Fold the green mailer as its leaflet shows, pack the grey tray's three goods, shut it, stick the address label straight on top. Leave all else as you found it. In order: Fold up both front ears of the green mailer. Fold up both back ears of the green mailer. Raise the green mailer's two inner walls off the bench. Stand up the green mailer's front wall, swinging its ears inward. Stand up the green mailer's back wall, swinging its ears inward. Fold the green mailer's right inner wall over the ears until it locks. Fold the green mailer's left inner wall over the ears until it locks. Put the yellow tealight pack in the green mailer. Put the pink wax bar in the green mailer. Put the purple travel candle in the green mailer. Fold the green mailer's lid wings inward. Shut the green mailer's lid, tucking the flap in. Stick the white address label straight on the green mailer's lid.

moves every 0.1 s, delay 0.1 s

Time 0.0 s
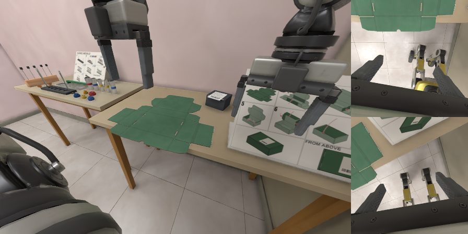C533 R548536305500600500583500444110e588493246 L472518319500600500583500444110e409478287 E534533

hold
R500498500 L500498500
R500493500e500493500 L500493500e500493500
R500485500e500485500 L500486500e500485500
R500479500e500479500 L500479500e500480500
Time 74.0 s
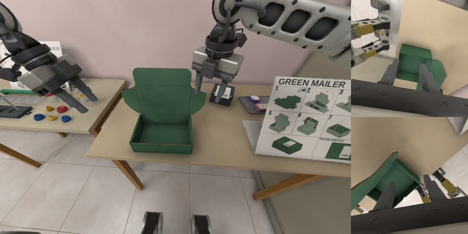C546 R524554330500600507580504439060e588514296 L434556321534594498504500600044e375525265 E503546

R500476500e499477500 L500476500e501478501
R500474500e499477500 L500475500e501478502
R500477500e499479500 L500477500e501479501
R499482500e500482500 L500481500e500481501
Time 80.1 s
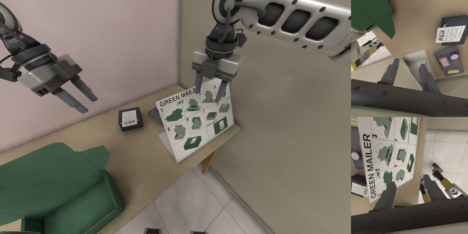C546 R524554330500600507580504439060e588513296 L433556321534594498504500600044e374525266 E503546

B510500500
B510500500
B510500500
B509500500
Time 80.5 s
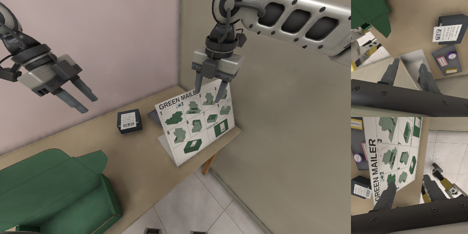C546 R524554330500600507580504439060e588513296 L433556321534594498504500600044e374525266 E503546

B508500500
B507500500
B506500500
B505500499
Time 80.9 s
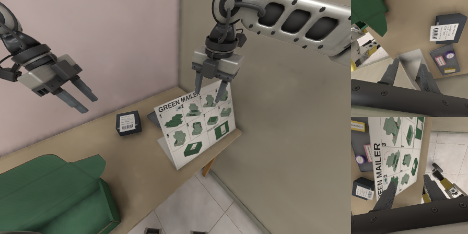C546 R524554330500600507580504440060e588513296 L433556321534594498504500600044e374525265 E503546

B505500499
B504500500
B503500501
B502500500
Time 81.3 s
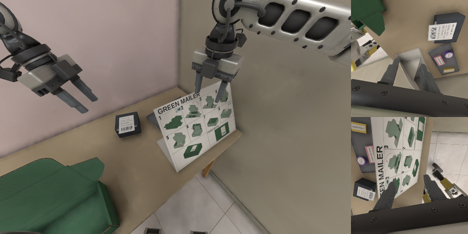C546 R524554330500600507580504440060e588513296 L433556321534594498504500600044e374525265 E503546

hold
hold
hold
hold
hold
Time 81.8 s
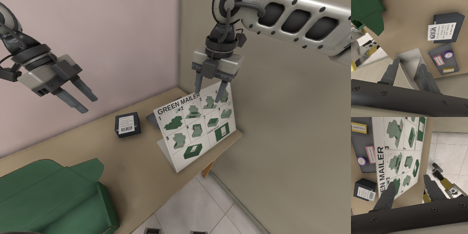C546 R524554330500600507580504439060e588513296 L433556321534594498504500600044e374525265 E503546

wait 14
B500500503
B500500510
B501500519
B501500528
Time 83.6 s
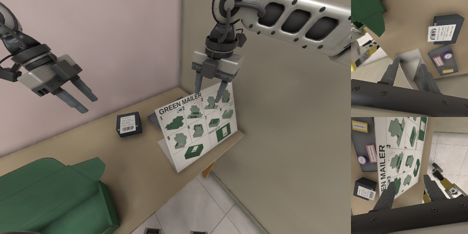C546 R524554330500600507580504440060e589513295 L433556321534594498504500600044e375525266 E503546

R499500500 L499500500 B502500537
R499500500 B502500545
B502500552
B502500559
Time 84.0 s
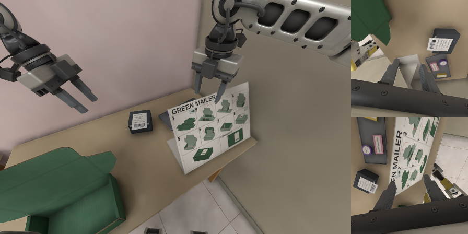C546 R524554330500600507580504439060e590513294 L433556321534594498504500600044e375525268 E503546

L499500499 B502500565
R499500500 B503500570
B503500575
B503501578
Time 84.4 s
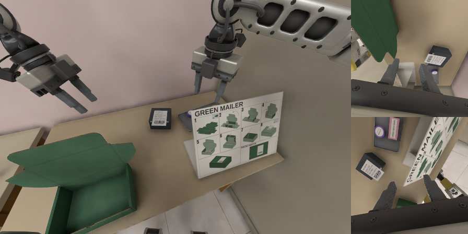C546 R524554330500600507580504439060e590513293 L433556320534594498504500600044e376525268 E503546

B503501580
B503500581
B503500582
B503500581
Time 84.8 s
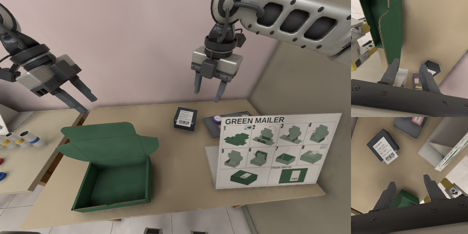C546 R524554330500600507580504439060e588513296 L433556320534594498504500600044e374525265 E503546

B503500579
B503500576
B503500572
B502500567
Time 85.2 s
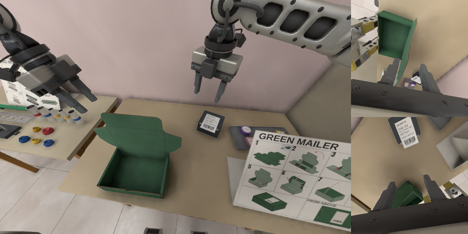C546 R524554330500600507580504439060e588513296 L433556320535594498504500600044e374525265 E503546

B502501561
B502501555
B502500548
R501500500 B501500540
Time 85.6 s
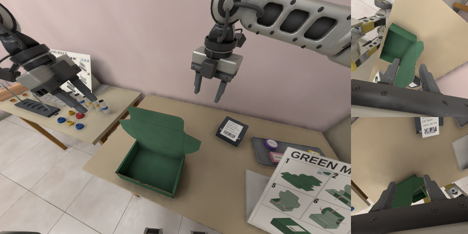C546 R524554330500600507580504439060e589513295 L433556320535594498504500600044e375525266 E503546

L501500500 B501500531
L501500500 B501500523
B501500514
R502500500 L501500501
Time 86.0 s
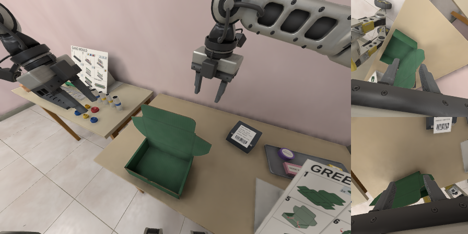C546 R524554330500600507580504440060e588513296 L433556321535594498504500600044e375525265 E503546

hold
hold
hold
R502501499500502500500
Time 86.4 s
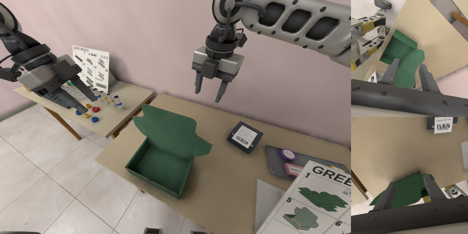C546 R524554330500600507580504440060e588513296 L433556321534594498504500600044e374525265 E503546

R516505496500510500500
R533509493499519501500
R544512490499525501500
R548514488499529501500
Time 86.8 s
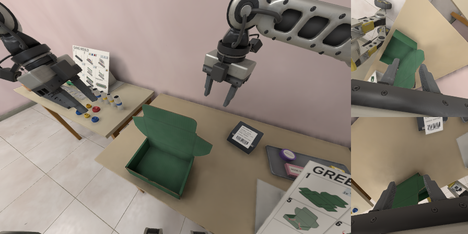C546 R539558326501600506558504418060e598516290 L433556321534594498504500600044e374525265 E503546

R549515488499530501500
R550514488499530501500
R550514488498530501500
R549514488498530501500
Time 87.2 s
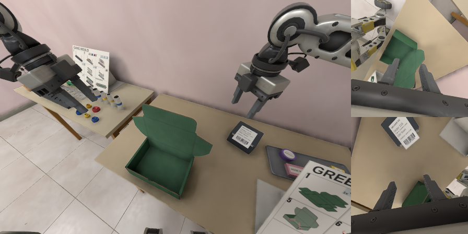C546 R561564321501600503515503401060e614521276 L433556321535594498504500600044e374525265 E503546

R549515488499530501500
R549515488499530500500
R549514488499530500500
R549515489499530501500
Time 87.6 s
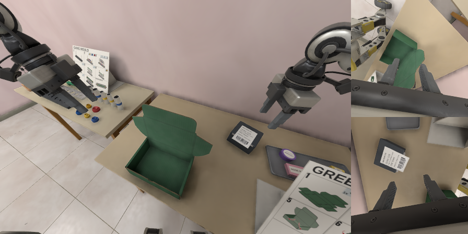C546 R579570316501600502475502403060e623525259 L433556321535594498504500600044e374525265 E503546

R549515488499530501500
R548516488499530501500
R548517488499530500500
R548518487499531500500
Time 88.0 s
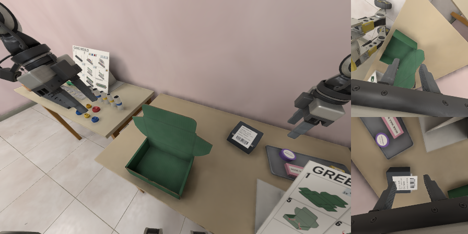C546 R603578310500600500431500428060e628527244 L433556321535594498504500600044e374525265 E503546

R547518487500531500500
R547518487500530500500
R547518487500530500500
R547519487500531499500
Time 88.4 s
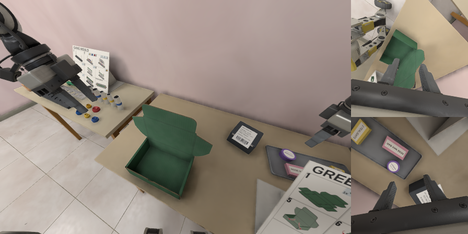C546 R624586305499600500406499467060e629528234 L433556321535594498504500600044e374525265 E503546

R547519486500531499500
R547519486500531500500
R547519487500531500500
R547520487500531499500
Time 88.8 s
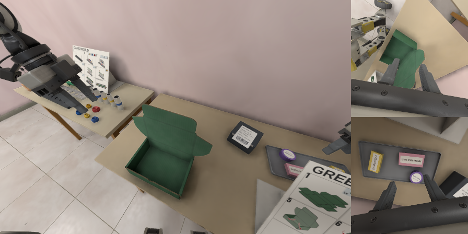C546 R642593300499600500400499508060e629528229 L433556321534594498504500600044e374525265 E503546

R547520487500530499500
R545522487500529500500
R541528488500523500500
R535534490500517499500
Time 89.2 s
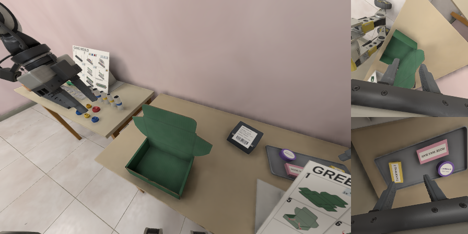C546 R661604294499600500412499548060e629529233 L433556321534594498504500600044e374525265 E503546

R527537492500509499500
R518535495e499507520
R509522497
hold
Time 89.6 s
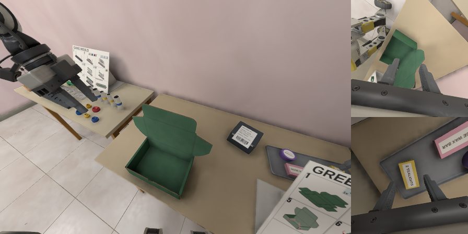C546 R670617291500600500417500555060e628533240 L433556321534594498504500600044e374525265 E503546

R500501499
hold
hold
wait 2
R500499500
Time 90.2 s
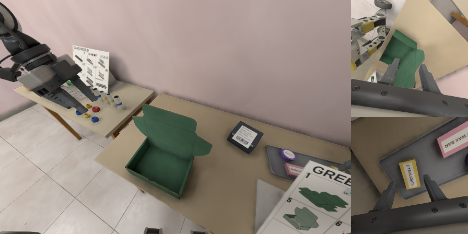C546 R670617291500600500416500555060e628533241 L433556321534594498504500600044e374525265 E503546

R499499500
hold
hold
hold
R500509501
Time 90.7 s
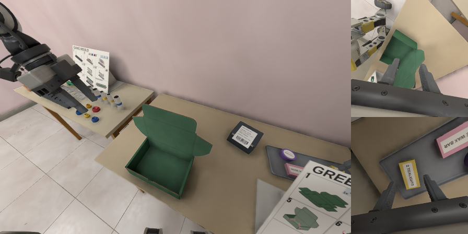C546 R670617291500600500416500555060e628533240 L433556321534594498504500600044e374525265 E503546

R500518502
R500522503
R501522503501499500500
R501521503
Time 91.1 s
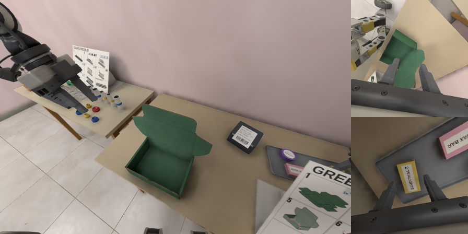C546 R670626292500600500416500554060e627536246 L433556321534594498504500600044e374525265 E503546

R500519503
R500512502
hold
hold
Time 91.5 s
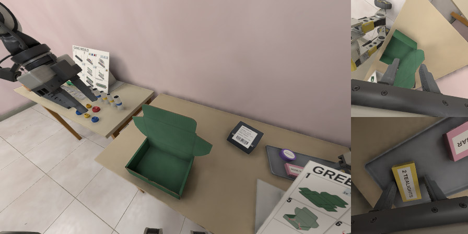C546 R670631293500600501416499554060e626540249 L433556321534594498504500600044e374525265 E503546

hold
R500500500
R500500500500500500495
hold
R500500500500500500495
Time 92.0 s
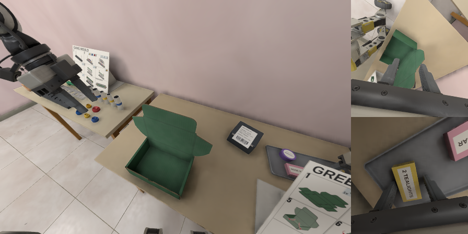C546 R670631293500600501416499554055e626540249 L433556321534594498504500600044e374525265 E503546

hold
R500500500500500500495
hold
R499500500500500500495
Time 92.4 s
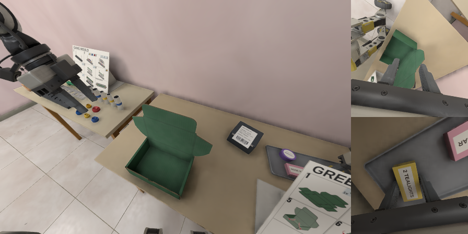C546 R670631293500600501416500554045e626540249 L433556321534594498504500600044e374525265 E503546

hold
R500500500500500500495
hold
R500497500
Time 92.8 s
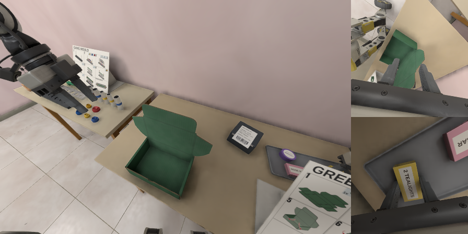C546 R670631293500600501416500554041e626539249 L433556321534594498504500600044e374525265 E503546

R500482500
R499465500500499500500
R491456501500496500500
R481456503500491500500
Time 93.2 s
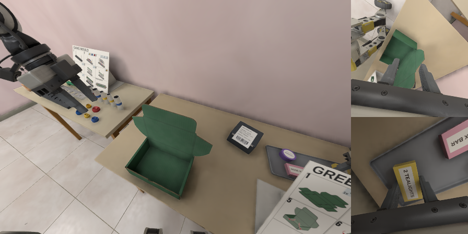C546 R669621293500600501415500553041e628533241 L433556321534594498504500600044e374525265 E503546

R467469507500483500500
R454484509499476500500
R447492510499473500500
R446493511500473501500
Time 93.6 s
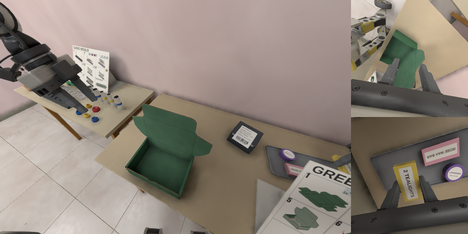C546 R651609297501600500403501522041e629530232 L433556321534594498504500600044e374525265 E503546

R446494511500473501500
R447494510500473501500
R447494510500473501500
R447494511500473500500
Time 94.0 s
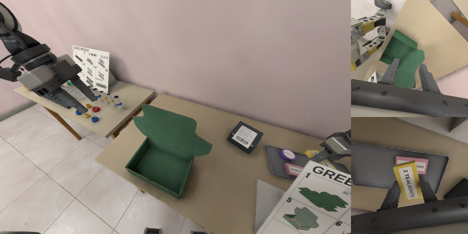C546 R630607301500600501401500487041e629529232 L433556321534594498504500600044e374525265 E503546

R446494511499473500500
R446494510499473501500
R447494510500473501500e499501523
R448494510500473500500e497499528
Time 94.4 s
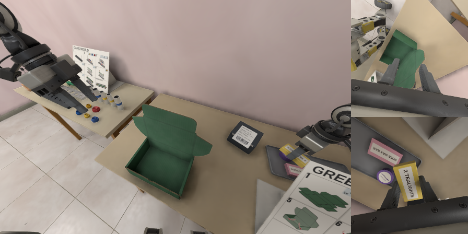C546 R607604305500600500415500448041e628530240 L433556321534594498504500600044e374525265 E503546

R448493510500471500500
R449494508499470501500
R454496503499469501500
R461497499498468501500
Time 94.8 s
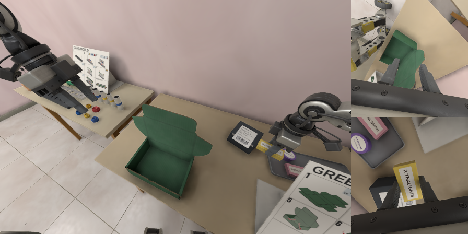C546 R585601309500600499445500416041e625531253 L433556321534594498504500600044e374525265 E503546

R469498495497467501500
R475499492497467501500
R478500490497467501500e494499514
R479501490496467500500e493497517
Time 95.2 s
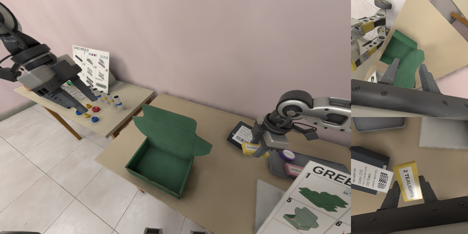C546 R572601306500600496492496400041e623531261 L433556321534594498504500600044e374525265 E503546

R480501490496467500500
R480500490496467500500
R480500490497467501500
R480500489496467501500
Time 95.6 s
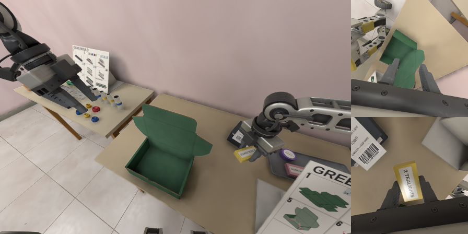C546 R562601301504599491547490412041e619531268 L433556321534594498504500600044e374525265 E503546

R479500488496467500500
R476501486497467500500
R470501479498471500500
R464500472499477499500e476501529
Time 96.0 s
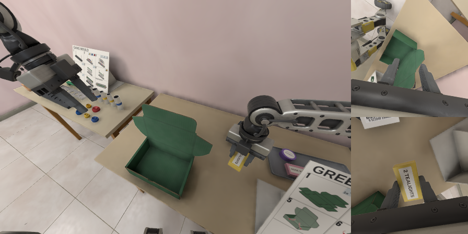C546 R551601295509599489582487444041e613532277 L433556321534594498504500600044e374525265 E503546

R460500469501486498500
R457501472503494499500
R452503483503498501500
R448504498503499503500
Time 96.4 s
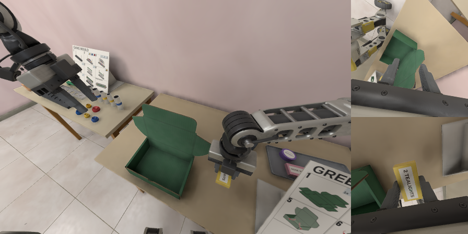C546 R535601284512599493589486456041e596535292 L433556321534594498504500600044e374525265 E503546

R447505511503499505500
R448505518503498506500
R449505521502498506500
R451509522502498506500
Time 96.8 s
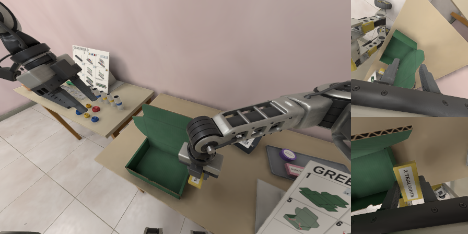C546 R509604290505600498590494458041e577539301 L433556321534594498504500600044e374525265 E503546

R462523517502499505500
R476538511502499504500
R490548506
R498550503
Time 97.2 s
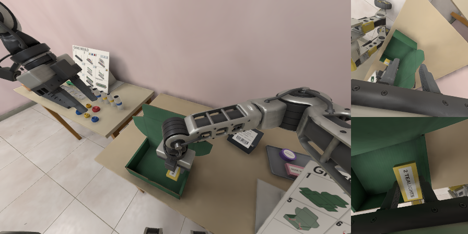C546 R497618295500600500591500459041e568548302 L433556321534594498504500600044e374525265 E503546

R501540501
R501527500
R501513500
hold
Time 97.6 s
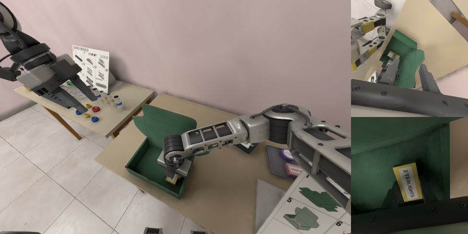C546 R497631295500600500591500459041e566554300 L433556321534594498504500600044e374525265 E503546

R501500500
hold
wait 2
R500500500500500500510
hold
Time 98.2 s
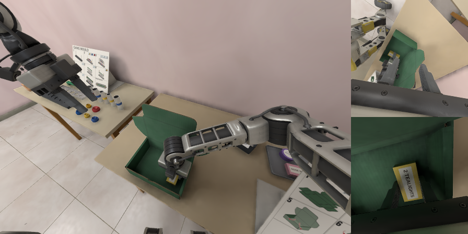C546 R498631295500600500591500459042e567554300 L433556321534594498504500600044e374525265 E503546

hold
hold
R500490500
R500472500
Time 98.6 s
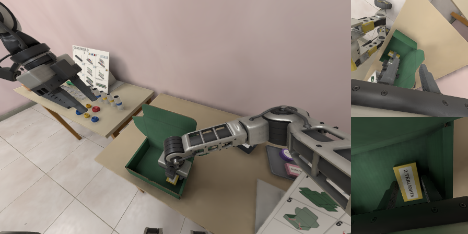C546 R498629295500600500591500459051e567554300 L433556321534594498504500600044e374525265 E503546

R501457500
R502449499500500499500
R512454495499500498500
R528465488498501497500
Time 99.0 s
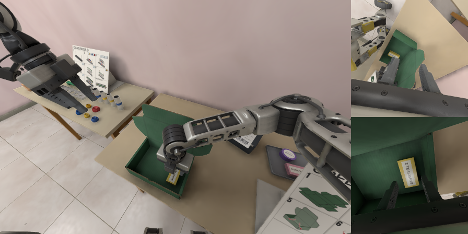C546 R498612295500600500591500459051e570543302 L433556321534594498504500600044e374525265 E503546

R542478482498502495500
R549488479498502494500
R552493479497502494500
R554495482497502494500e542487481
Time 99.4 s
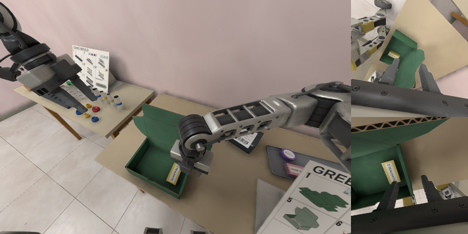C546 R520603286508600497590492457051e586538298 L433556321535594498504500600044e375525265 E503546

R553496491496502495500
R552497505496502497500
R549498519496502500500
R545499529497504502500
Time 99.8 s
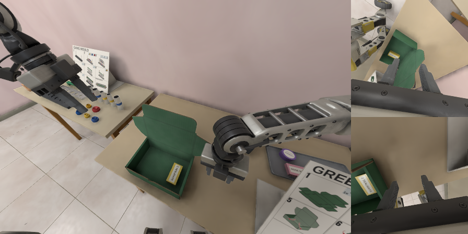C546 R542601287511599491588486455051e606533284 L433556321535594498504500600044e374525265 E503546

R543499533500509502500
R543500532502514502500
R545500529504520503500
R548499526506525503500
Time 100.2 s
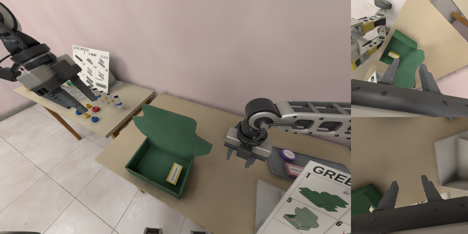C546 R561601301505600492577491437051e619531269 L433556321535594498504500600044e374525265 E503546

R550500522507527501500
R552501517506528500500
R553503509505528498500
R555504501504528496500
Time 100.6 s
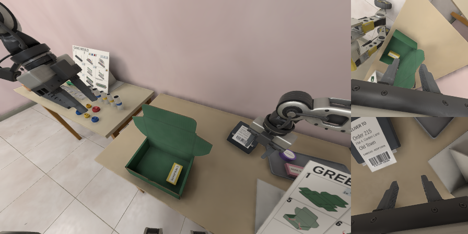C546 R581601308502600498550497413051e626530253 L433556321535594498504500600044e374525265 E503546

R555505495503527494500
R555506491501527493500
R555507488501526493500
R555507487501526493500
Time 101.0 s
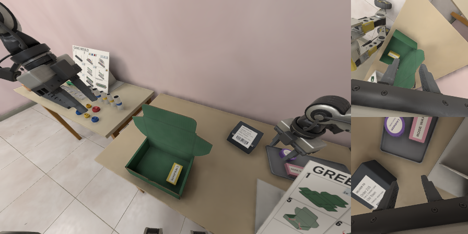C546 R605603305510599499510498401051e628530241 L433556321535594498504500600044e374525265 E503546

R553511488501525493500
R550518488500523493500
R540526490500517495500
R525534493500508497500
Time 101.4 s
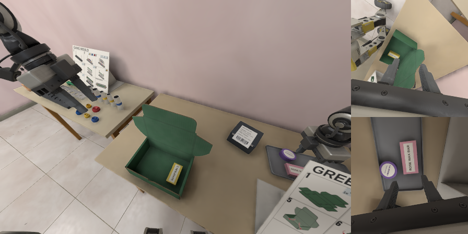C546 R627610300519598494475499403051e629531236 L433556321534594498504500600044e374525265 E503546

R512530496500502499500
R504515498
R500503500
hold
